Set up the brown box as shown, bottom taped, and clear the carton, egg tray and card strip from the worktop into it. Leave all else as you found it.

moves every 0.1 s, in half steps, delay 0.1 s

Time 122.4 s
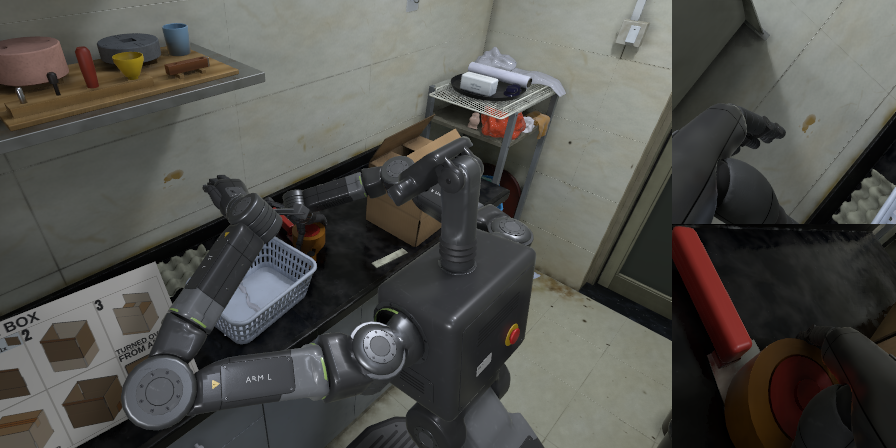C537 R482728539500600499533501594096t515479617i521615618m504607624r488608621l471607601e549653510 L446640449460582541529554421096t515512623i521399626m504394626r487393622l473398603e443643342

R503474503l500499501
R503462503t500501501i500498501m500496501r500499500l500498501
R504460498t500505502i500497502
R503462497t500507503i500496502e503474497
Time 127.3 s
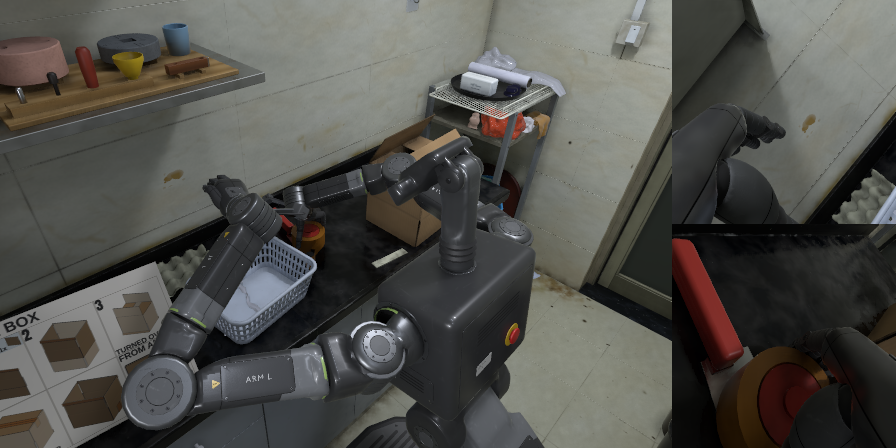C537 R482724539500600500533500594096t516479619i521610622m504603625r488603622l473591608e549651510 L446641449460582541529554421096t515512623i521399626m504394626r487393622l473398603e443643342

Rt500520506i500492503m500497501l500509496
Rt500536507i500483505m500492501
Rt501547504i499477505m500485501l499505498
Rt501543503m500483501r500493501l499504498
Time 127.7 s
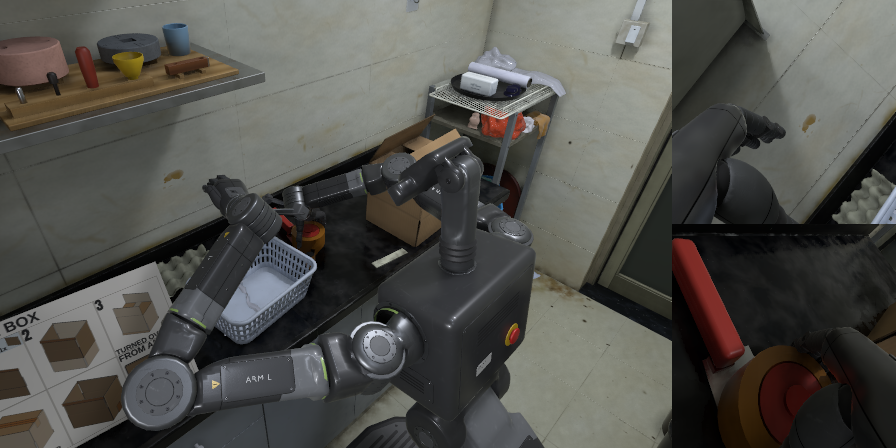C537 R481724539500600499533501594096t516489622i521607623m503605626r488603621l472599605e549651510 L446640449460582541529554421096t515512623i521399626m504394626r487393622l473398603e443643342

Ri499477504m501482500r500490502
Rt500539502
hold
hold
hold
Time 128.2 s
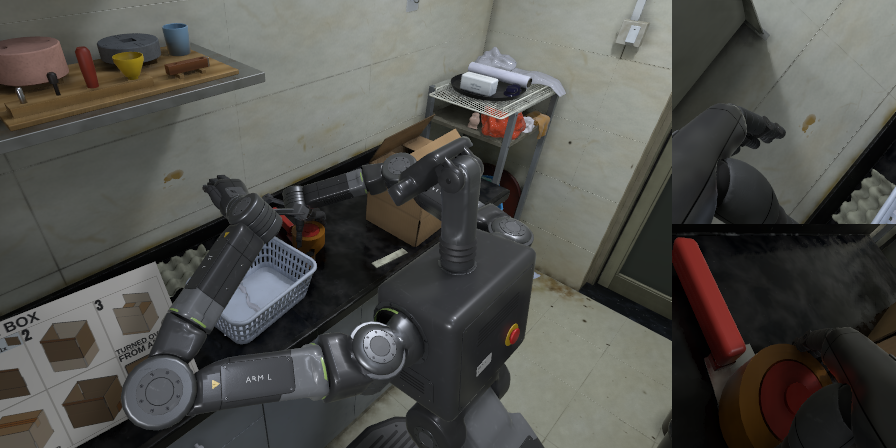C537 R481724539500600499533501594096t517489623i521608622m503606625r487603621l472600605e549651510 L446641449460582541529554421096t515512623i521399626m504394626r487393622l473398603e443643342

Rt498538501m501480501r501490502
hold
R506498503
R506494503
R504490504t497536501
R501486501
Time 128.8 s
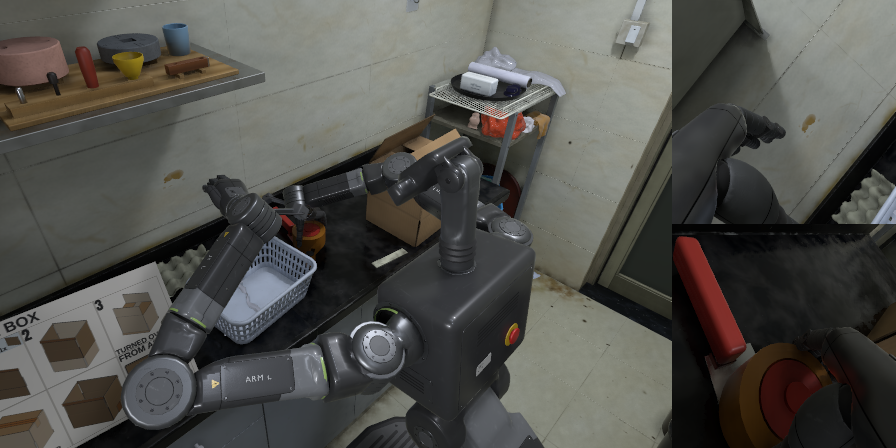C537 R482724539500600499533501594096t517490623i521609622m503607625r487604621l472600605e549651510 L446641450461582541529554421096t515512623i521399626m504394626r487393622l473398603e443643342

R501482499
R501478499t495535501m502478501r502489502
R503476500
R503472500
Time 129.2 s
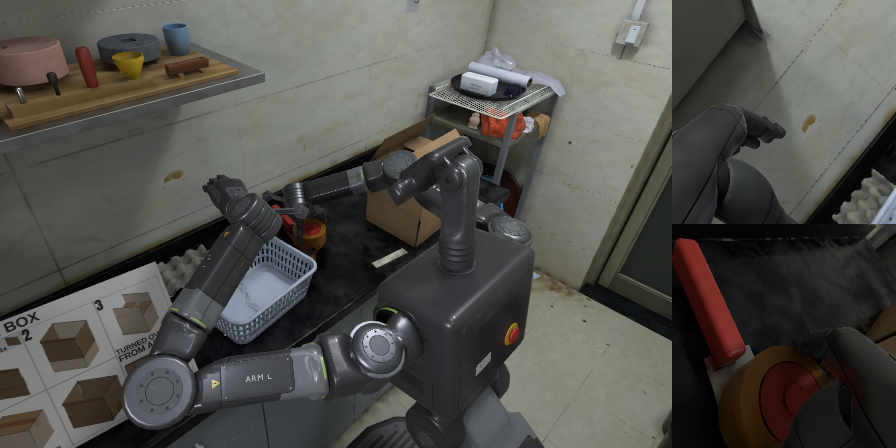C537 R482721539500600499533500594096t516491623i522606623m504606625r487603622l472600605e550650510 L446640449460582541529554421096t515512623i521399626m504394626r487393622l473398603e443643342

R503472500
R503472500
R501478499
Rt496535501i497479504
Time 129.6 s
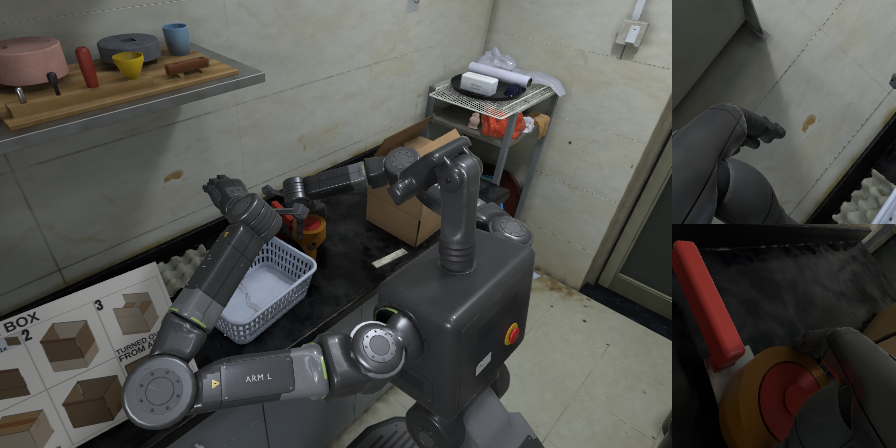C537 R482716539500600500533500594096t516490623i522606623m504606625r487604622l472600605e550647510 L446640449460582541529554421096t515512623i521399626m504394626r487393622l473398603e443643342

hold
R503496500
hold
R503482500507498507500e506482503
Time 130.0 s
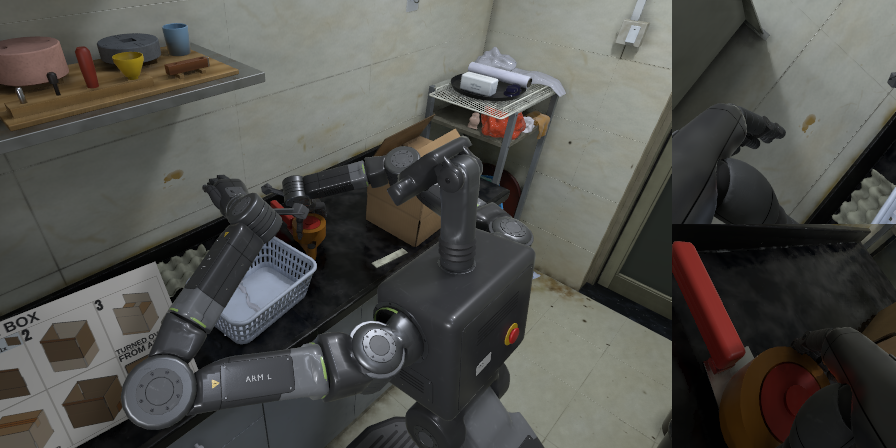C537 R482716539500600500533500594096t514492623i522605623m504606626r487604622l472600605e550647510 L446641449460582541529554421096t515512623i521399626m504394626r487393622l473398603e443643342

R504456501517498517500e521462509
R504436501526500525500t498533501i497479504m502478500r502489502e530456512
R504432501527500526500e531460511
R504436501527500526500e524464507
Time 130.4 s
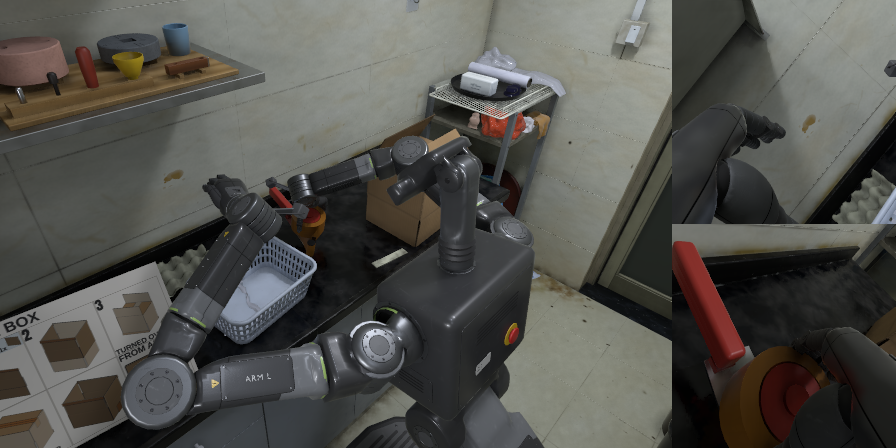C537 R481705540485598516533490594096t515491623i522606623m504606625r487604622l472600605e556638512 L446640449460582542529554421096t515512623i521399626m504394626r487393622l473398603e444643342

R503438503527500526500e521466504
R500436503526500528500e520470502
R500436503526500528500e518472501
R499434501527500526500t499532501i497478504e513476498
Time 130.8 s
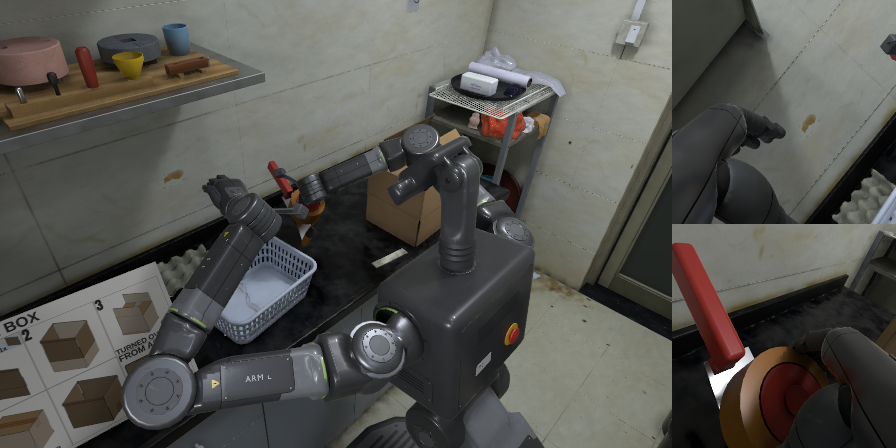C537 R480691541466587535537478591096t514491623i522605623m504606625r487604622l472600605e561631513 L446640449460582541529554421096t515512623i521399626m504394626r487393622l473398603e444643342

R497434500527500526500e510490504
R492428500527500526500e507496504
R487428502527500526500
R484426502527500526500
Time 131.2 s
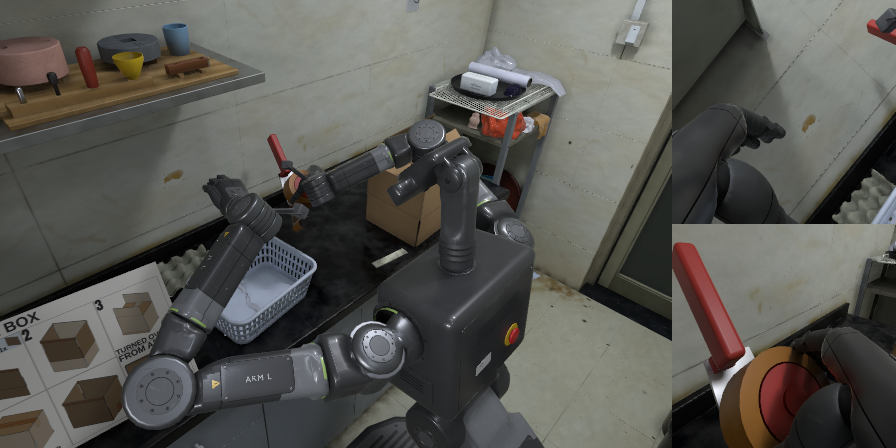C537 R477677542450570551542468585096t515492623i521605623m503606625r487604622l472600605e563629513 L446640449460582541529554421096t515512623i521399626m504394626r487393622l473398603e443643342

R483426500527500526500e496506502
R483424500529500528500
R486428503527502526500t500532502i497478504m502478501r502489502e492512500 Le499500501
R487420502527500526500e493508499
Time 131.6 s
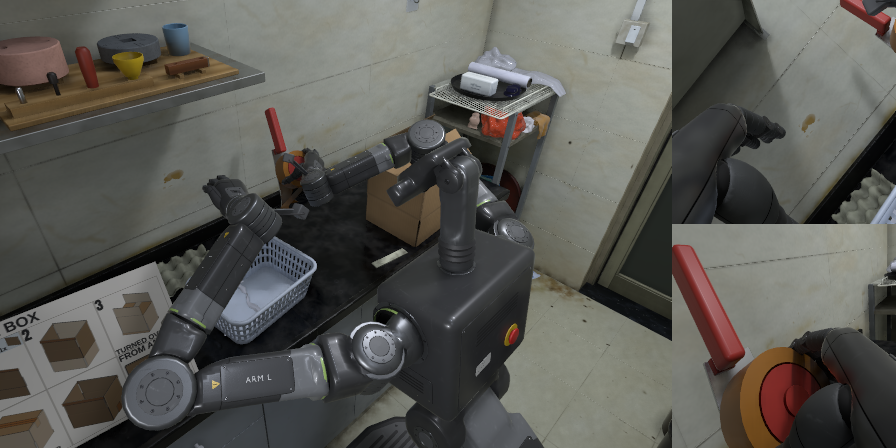C537 R472660543439548563549460577096t515491623i521605623m503606625r487604622l472600605e562629513 L446641449460582541529554421096t515512623i521399626m504394626r487393622l473398603e443643342

R490420502526500525500e494510500
R497414503523500525500e503504503
R507404504522500524500t499533502e513502507
R516396504522500521500e516496507 Le501496499
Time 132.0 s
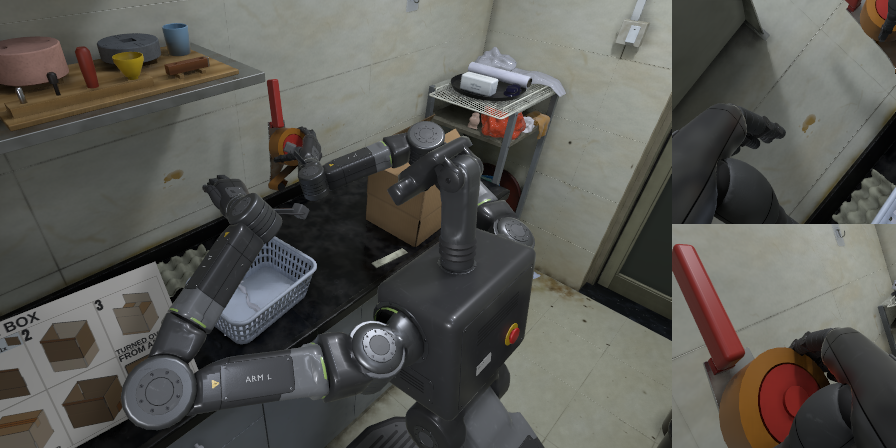C537 R471644544433527569556457571096t515489623i521605623m503605626r487603622l472600605e562630513 L446641449460582541529554421096t515512623i521399626m504394626r487393622l473398603e443643342

R518394504520500519500e516494507
R520392502520500519500e516494507
R518396504520500519500e511502508
R514414503516500515500e507502504
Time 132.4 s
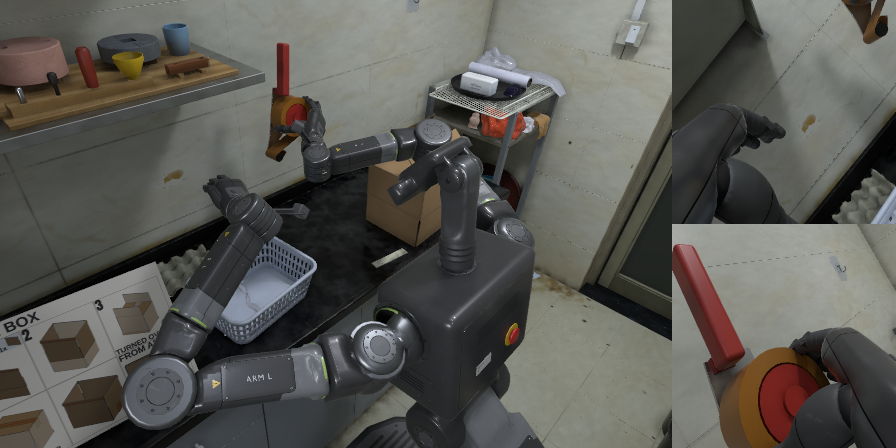C537 R474621545431507572562455564096t515489623i521605623m503606626r487603622l472600605e566629515 L446640449460582541529554421096t515512623i521399626m504394626r487393622l473398603e444642342

R509460503e503502503
R504488501503500503500
hold
hold
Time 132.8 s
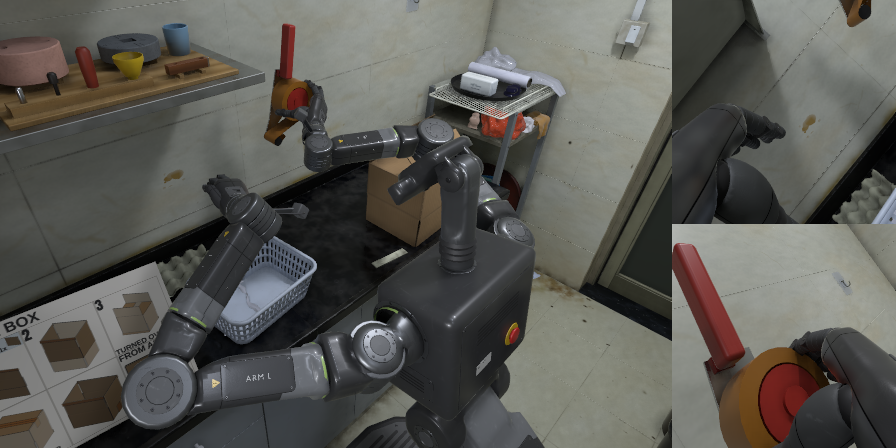C537 R475613545431500572564455562096t515489623i521605623m503606626r487603622l472600605e567629515 L446641449460582541529554421096t515512623i521399626m504394626r487393622l473398603e444642342

B499498500
B498490500
B495480500
B493470500
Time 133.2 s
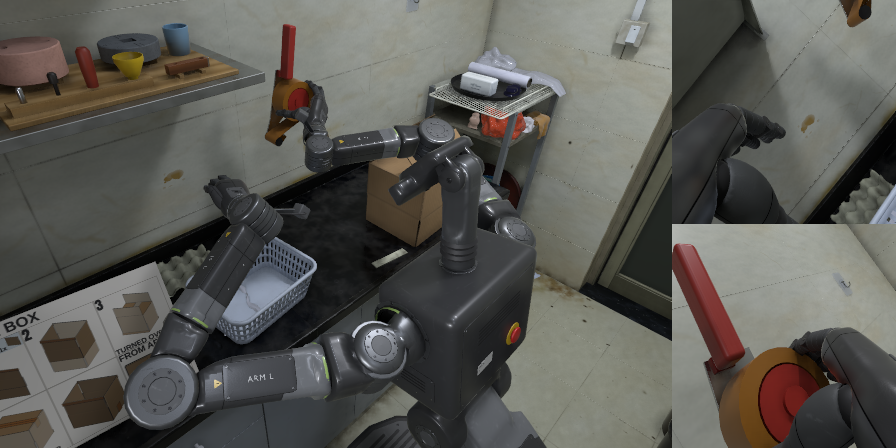C537 R476613546431500572564454562096t515489623i521605623m503606626r487603622l472600605e568629516 L447641450461582542529554421096t515512623i521399626m504394626r487393622l473398603e445642343

B490460499
B488452499
B487446499
B486441499
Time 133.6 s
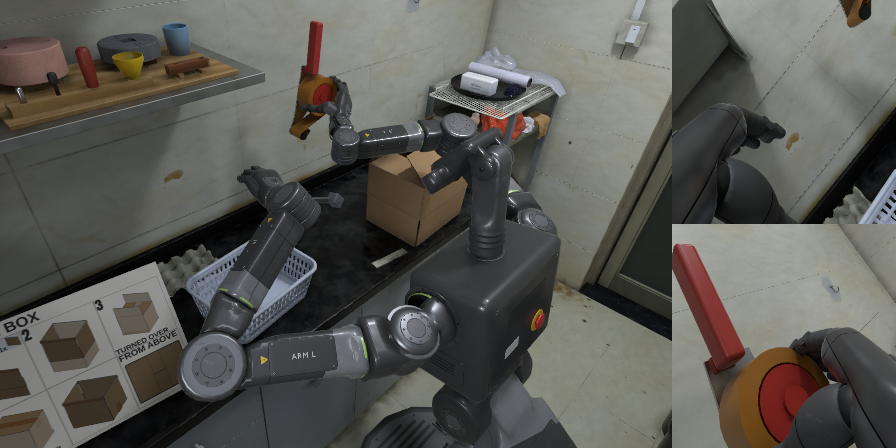C537 R495613557431500572564455562096t515489623i521605623m503606626r487603622l472600605e584629525 L465640461460582542528554421096t515512623i521399626m504394626r487393622l473398603e460642352

B485438499
Rt499534502i496479504m503478501 B485436499
B485436499
B485438499
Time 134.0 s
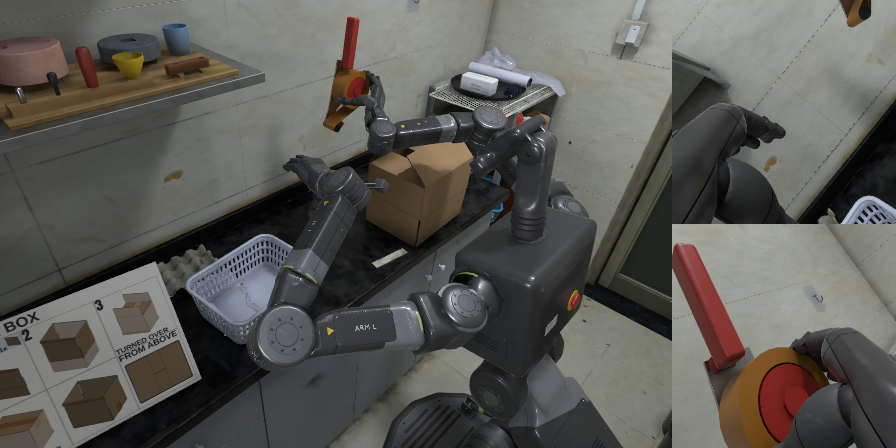C537 R522613573431500572565455561096t515489623i520606623m503606626r487603622l472600605e614629543 L493640477461582542528554421096t515512623i521399626m504394626r487393622l473398603e490642370

B486442500
B487448500
B489455499
B491462499
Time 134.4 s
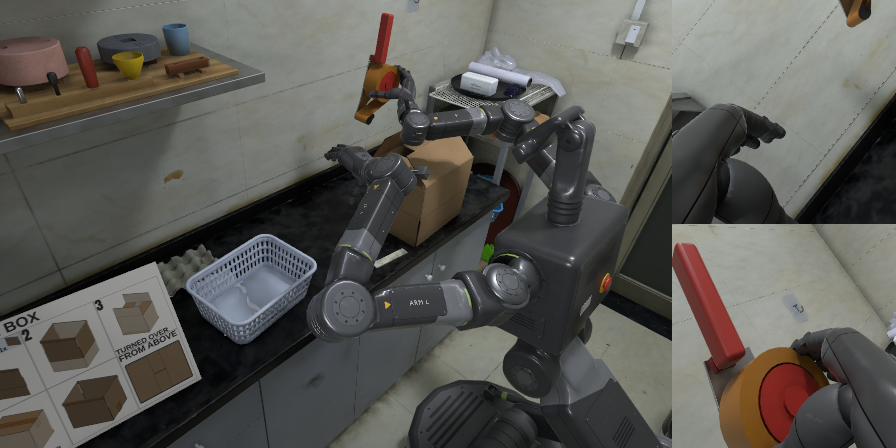C537 R544613586431500572565455562096t515489623i520606623m503606626r487603622l472600605e635629555 L514640490461582542528554421096t515512623i521399626m504394626r487393622l473398603e511642382

B493472499
B496482500
B498493500
R496496493
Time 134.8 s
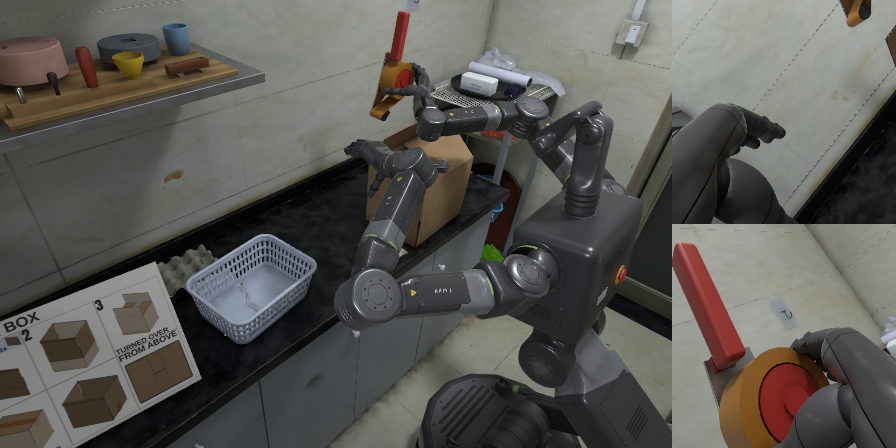C537 R552613591431500573565455562096t515489623i520606623m503606626r487603622l472600605e642629559 L522640495460582541528554420096t515512623i521399626m504394626r487393622l473398603e518642386

hold
hold
hold
hold
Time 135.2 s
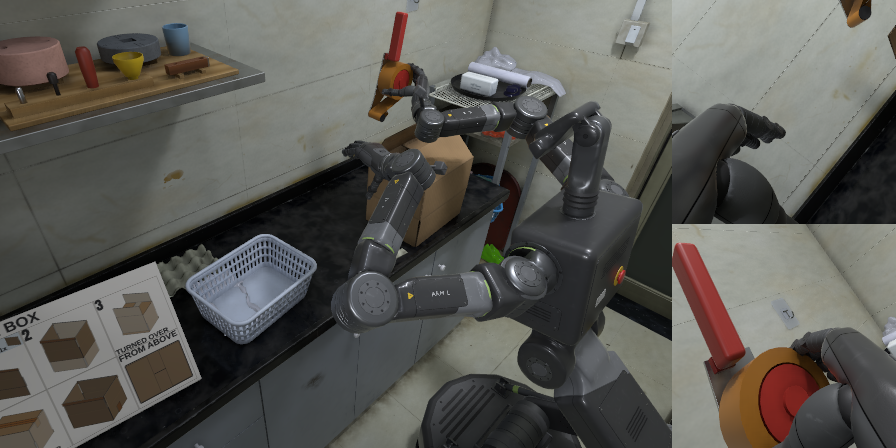C537 R551613590431500573565455561096t515489623i520606623m503606626r487603622l472600605e643629559 L521641494461582542528554421096t515512623i521399626m504394626r487393622l473398603e518642386

hold
hold
hold
R540498521499498501500
